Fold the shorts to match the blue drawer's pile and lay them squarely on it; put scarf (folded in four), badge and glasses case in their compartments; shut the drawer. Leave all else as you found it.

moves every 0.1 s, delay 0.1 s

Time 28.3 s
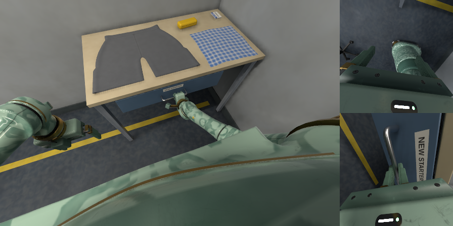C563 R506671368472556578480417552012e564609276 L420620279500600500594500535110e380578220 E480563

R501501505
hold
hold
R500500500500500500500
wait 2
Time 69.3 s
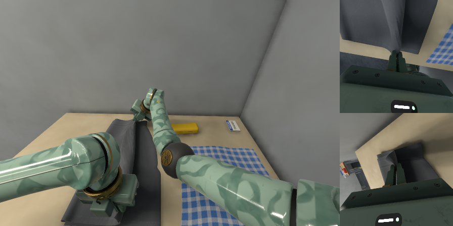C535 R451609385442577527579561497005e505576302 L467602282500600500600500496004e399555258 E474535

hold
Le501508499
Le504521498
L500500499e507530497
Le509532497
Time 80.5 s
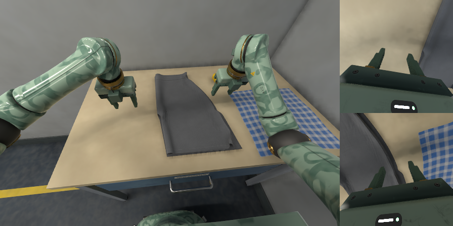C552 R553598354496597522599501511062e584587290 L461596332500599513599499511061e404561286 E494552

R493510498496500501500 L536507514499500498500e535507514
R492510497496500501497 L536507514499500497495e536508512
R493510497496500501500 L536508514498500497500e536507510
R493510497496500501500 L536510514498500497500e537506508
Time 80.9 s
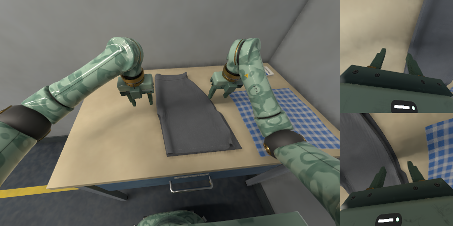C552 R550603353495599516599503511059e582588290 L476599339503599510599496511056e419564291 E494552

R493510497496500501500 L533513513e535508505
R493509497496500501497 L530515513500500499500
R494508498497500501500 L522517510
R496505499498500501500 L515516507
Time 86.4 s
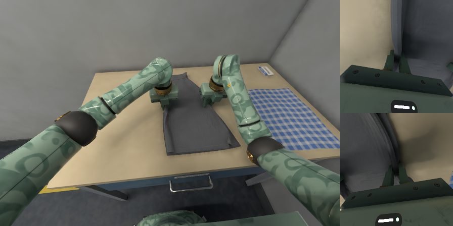C552 R542616351493599509599506511010e571594287 L495616346505599509599494511011e441571292 E494552

R496503499500500500495 L504502500500500500494
R497503499500500500495 L503502500500500500494
L502503500500500500495
hold
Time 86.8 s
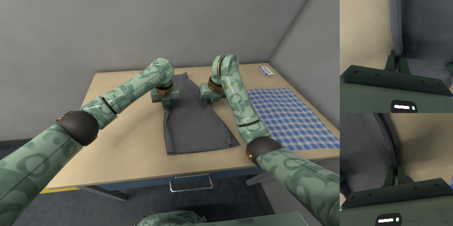C552 R541615351493599509599506511008e570594287 L496616346505599509599494511011e442571292 E494552

L501502500
hold
R499502499
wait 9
R499496499501500499500 L501495499502500501500
R500488499503500499500 L501488499503500502500
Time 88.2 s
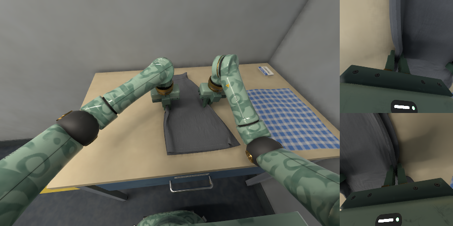C552 R541615351493599509599506511008e571594287 L496616346505599509599494511011e441570292 E494552

R501479500505500498500 L500478499505500503500
R501473500507500497500 L499472499507500504500
R500470500508500498500 L499470499508500504500
R500469500509500499500 L499469500508500504500
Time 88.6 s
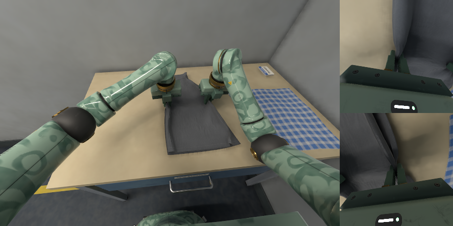C552 R541606351497598518599501511007e575591289 L496607346500598518599498511010e439566294 E494552

R501469501509500500500 L499468500509500503500
R500469501509500501500 L499468500510500502500
R500469501510500501500 L499469501510500501500
R500469502510500501500 L499469502510500501500
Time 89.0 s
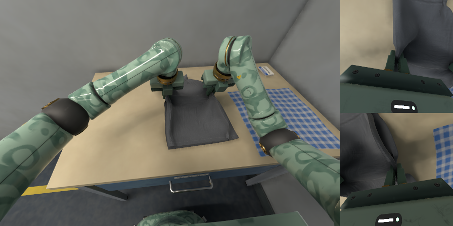C552 R541593352496595531599500511007e580586292 L496593346497595532599500511010e437561295 E494552

R500470504510500501500 L500469504510500501500
R500469506510500501500 L500469505510499501500
R499469507510500501500 L499469506510499501500
R499470507510500501500e499492506 L498468507511500502500e500489502
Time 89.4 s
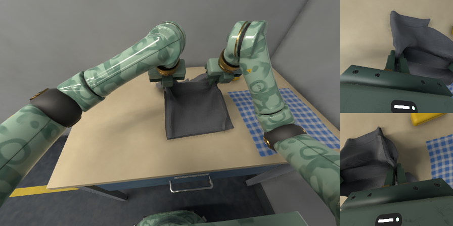C552 R541580354495589545599500511007e581582295 L496580348495589545599499511010e435554297 E494552

R499469508511500501500e498492506 L498468508511500502500
R500469508511500501500 L499469508511500501500
R498469509511500501500 L498469508511500501500
R496470509510500501500 L496470509511500501500
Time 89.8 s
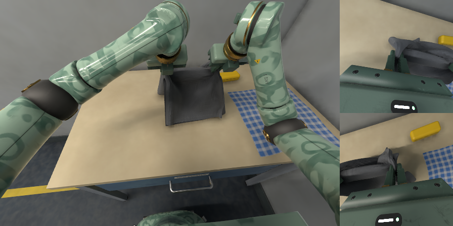C552 R540567357493581558599500511007e579579298 L495567352494581559599500511010e435549298 E494552

R494471510509500501500 L494471510509500501500
R493473512508500501500 L492472512508499501500
R491473513508500500500e484491509 L490472513508499501500
R491474513508500500500e484491508 L489473513508500501500
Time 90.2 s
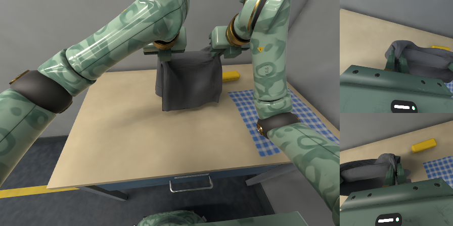C552 R538555362492573568599501511007e573575301 L493555357492572568599500511010e434545299 E494552

R492478511507500501500e485493506 L491478511507500501500
R494483508505500501500e488495504 L494483508505500501500
R497491503e493498502 L497490503503500500500
R499496500e497500501
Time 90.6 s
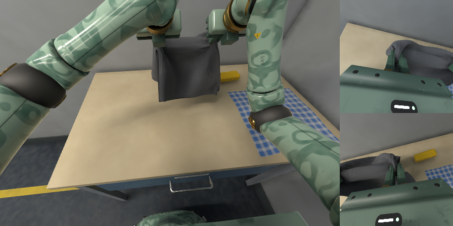C552 R535547367491567574599501511007e568573303 L490547362492566574599500511010e433542299 E494552

Re499501500
hold
hold
hold
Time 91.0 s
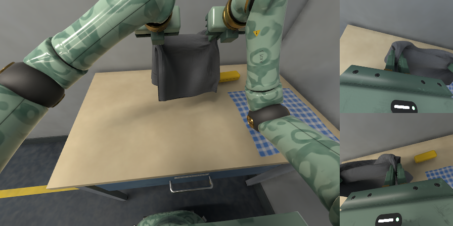C552 R534547367491567574599501511007e567573303 L489547362492566575599500511010e433542299 E494552

hold
hold
hold
hold
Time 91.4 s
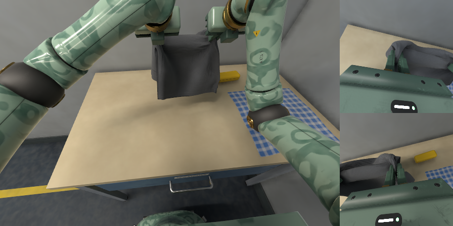C552 R534547367491567574599501511007e567573303 L489547362492566575599500511010e433542299 E494552

hold
hold
hold
hold
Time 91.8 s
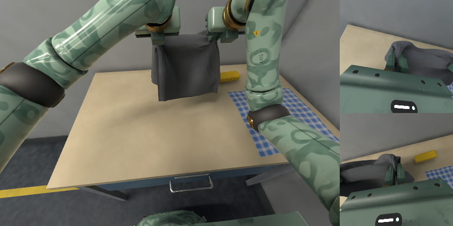C552 R534547367491567574599501511007e567573303 L489547362492566575599500511010e433542299 E494552

hold
hold
hold
hold
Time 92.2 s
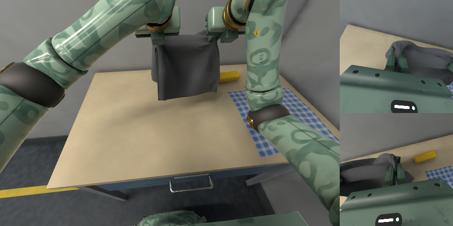C552 R534547367491567574599501511007e567573303 L489547362492566575599500511010e433542299 E494552

hold
hold
hold
hold
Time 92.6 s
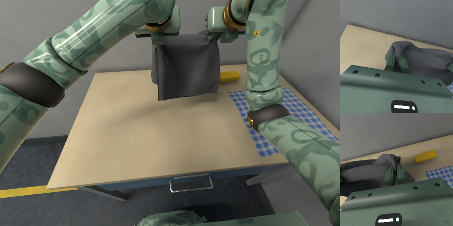C552 R534547367491567574599501511007e567573303 L489547362492566575599500511010e433542299 E494552

hold
hold
hold
hold
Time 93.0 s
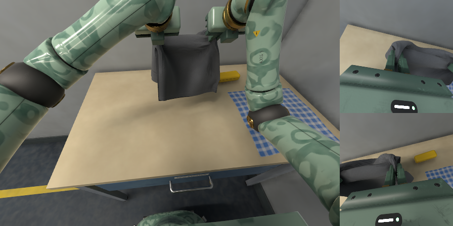C552 R534547367491567574599501511007e567573303 L489547362492566575599500511010e433542299 E494552

hold
hold
hold
hold
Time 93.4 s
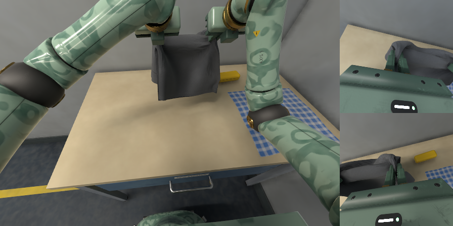C552 R534547367491567574599501511007e567573303 L489547362492566575599500511010e433542299 E494552

hold
hold
hold
hold
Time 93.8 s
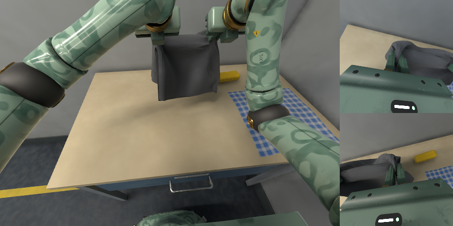C552 R534547367491567574599501511007e567573303 L489547362492566575599500511010e433542299 E494552

hold
hold
hold
hold
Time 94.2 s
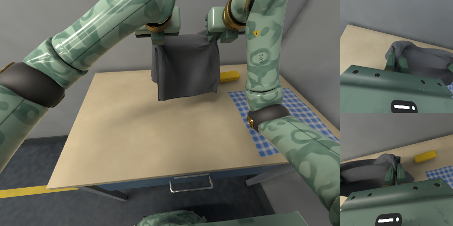C552 R534547367491567574599501511007e567573303 L489547362492566575599500511010e433542299 E494552

hold
hold
hold
hold
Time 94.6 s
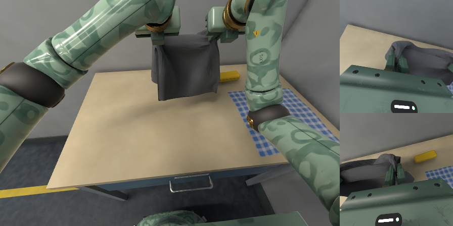C552 R534547367491567574599501511007e567573303 L489547362492566575599500511010e433542299 E494552

R495499499502500500500 L494499499502500501500
R488499499504500500500 L488499499504500501500
R481499498506500500500 L481499499506500501500
R477499498508500500500e480512494 L477499498507500501500
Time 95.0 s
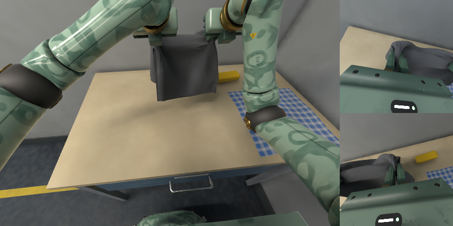C552 R531547367491564576599501512007e562575302 L486547361492563577599500511010e428544298 E494552

R476499497509500500500 L475499498507499501500
R476499497508500501500 L475499498507499501500
R477500498508500501500 L476500498508500501500
R477503498508500500500 L477502499508500501500
